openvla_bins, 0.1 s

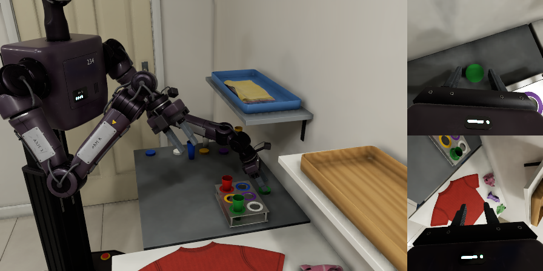R -47 26 971, 56 82 15, 75 -42 -51, 40. L 248 196 1384, 51 81 27, -19 41 -89, 63. Base. Camera 797, -1 -91 -42

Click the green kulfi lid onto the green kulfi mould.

128 128 128 128 128 128 94 128 130 129 128 128 128 145 128 128 128
